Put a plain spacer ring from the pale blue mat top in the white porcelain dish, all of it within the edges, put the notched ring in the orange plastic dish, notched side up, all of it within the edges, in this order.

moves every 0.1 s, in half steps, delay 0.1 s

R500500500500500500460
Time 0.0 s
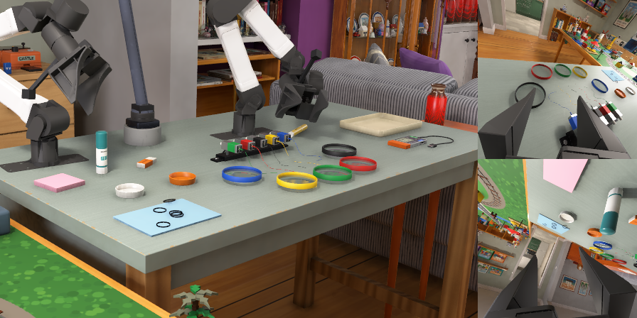C516 R418583606554563444529549582075 L552590693522530407404492474075

R511504495503500500460
R527512483510502500460
R547522469516504501470
R564532456518504502500
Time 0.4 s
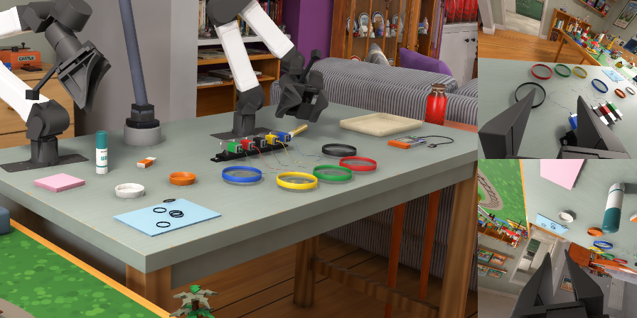C516 R423584603553566446531544584015 L552590693522530407404492474075

R578538451521502502500
R583538445523502501500
R588536444523504501500
R593536441523504501500
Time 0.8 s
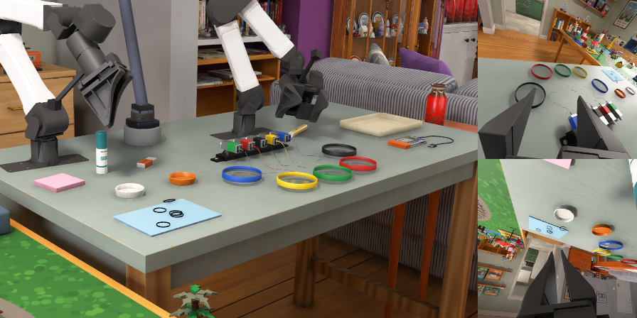C516 R439591593551573455533532589015 L552590693522530407404492474075

R594542442523504501500
R592542443522504499500
R587542447520504500500
R586542448521504502500
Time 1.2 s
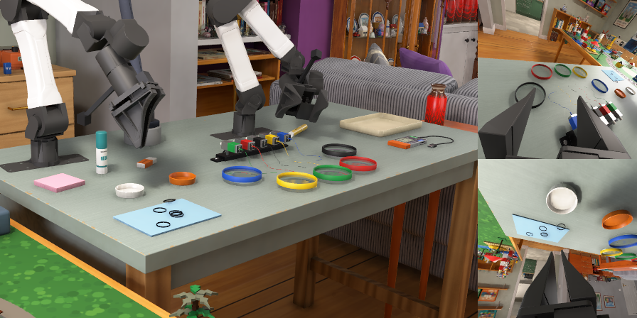C516 R457599582550579465535519592015 L552590693522530407404492474075

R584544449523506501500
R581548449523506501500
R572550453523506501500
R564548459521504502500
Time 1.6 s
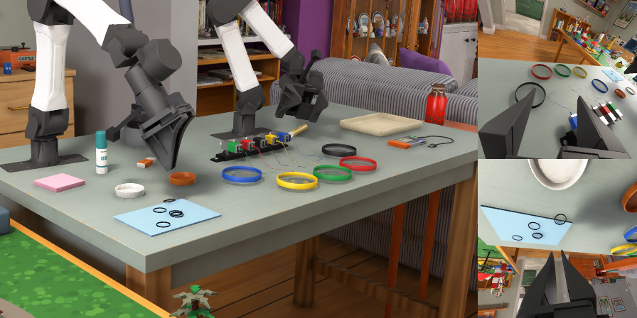C516 R473607572548584475538505592015 L552590693522530407404492474075

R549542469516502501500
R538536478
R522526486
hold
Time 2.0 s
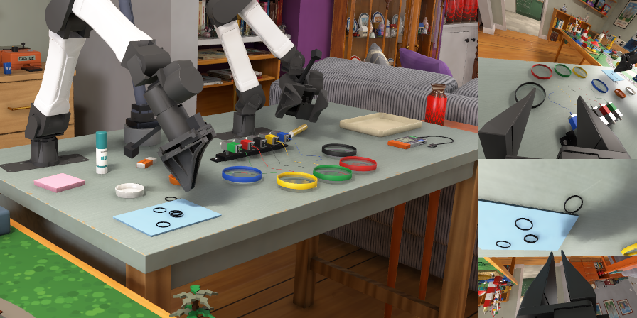C516 R480614568547586481538499592015 L552590693522530407404492474075

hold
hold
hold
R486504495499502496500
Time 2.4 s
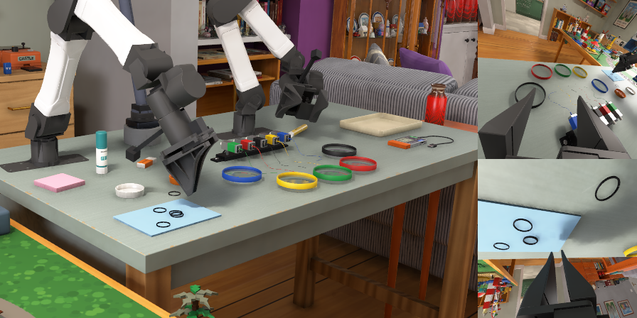C516 R480614568547586481539499592015 L552590693522530407404492474075

R467508492496502491500
R447510494495502489500
R440508496492502489500
R450506496493500490500
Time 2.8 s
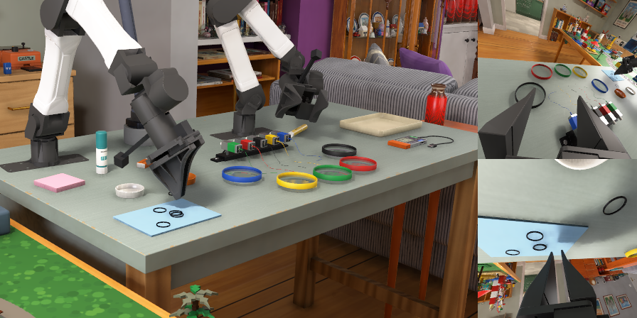C516 R470617566553582476540500591015 L552590693522530407404492474075

R465504496494500492500
R480502497
R490500500499500496500
hold
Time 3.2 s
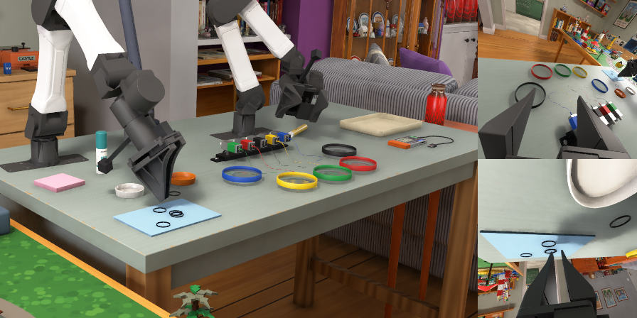C516 R467617566555580475540501591015 L552590693522530407404492474075

hold
R497508500
R497518500
R499522498502500499500
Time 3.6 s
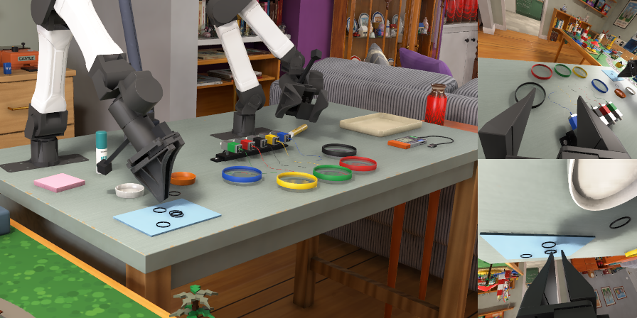C516 R467619566555579475540501591015 L552590693522530407404492474075

R499522498
R499520498
R498518501
hold
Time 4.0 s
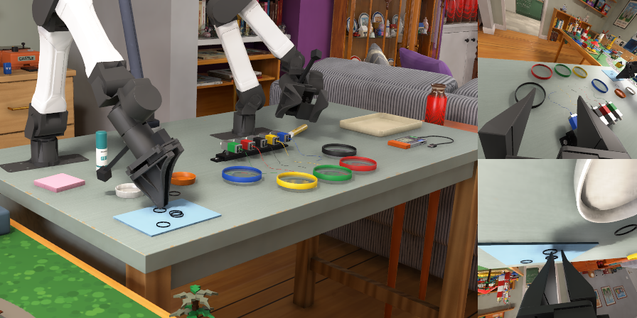C516 R467621566556579475540500591015 L552590693522530407404492474075

hold
R500510500500500500496
hold
R496512498501500502497
hold
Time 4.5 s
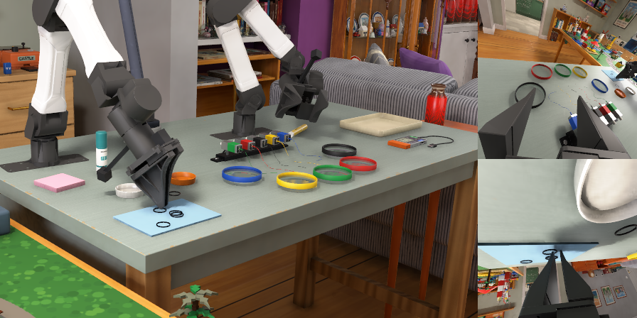C516 R467621566556579476540500592006 L552590693522530407404492474075

R497510500501500502497
hold
R498510501
R498498501
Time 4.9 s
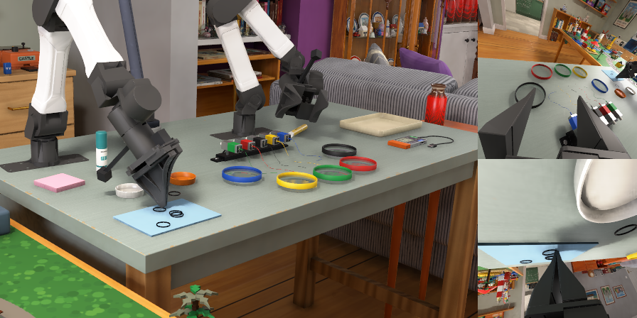C516 R467621566556579476540500592000 L552590693522530407404492474075

R496482501501504502500
R490462510501508502500
R482444520500512503500
R471444538498512501500
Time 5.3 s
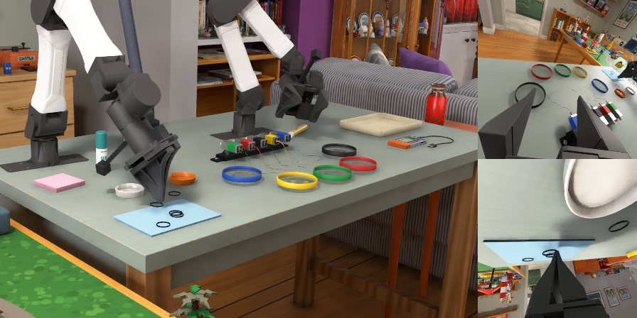C516 R465616568554580474544499590000 L552590693522530407404492474075

R458460558500514503500
R444484573502516503500
R440498578504516505500
R444510573504514505500
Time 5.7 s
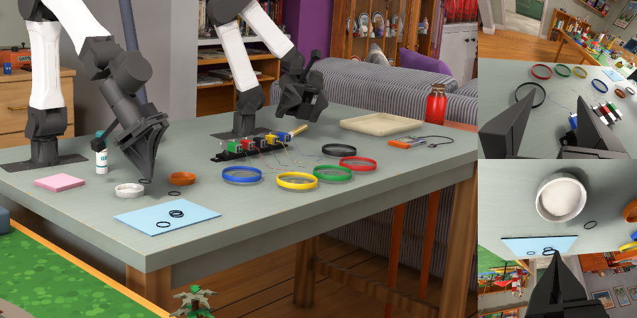C516 R456611580550581469553500585000 L552590693522530407404492474075

R454516560501512504500
R467524543501510504500
R480524527501508502500
R491516511
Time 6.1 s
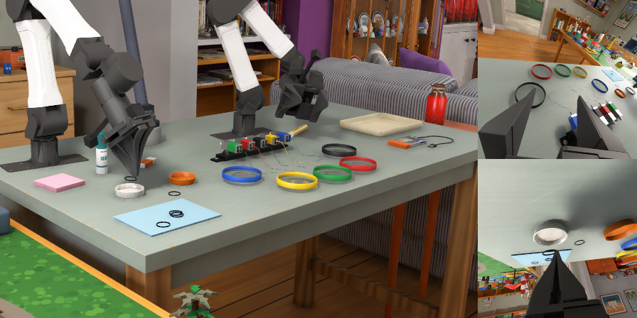C516 R449615589546582467558500581000 L552590693522530407404492474075

R495506504500502500500
hold
hold
R500512503
R498524501
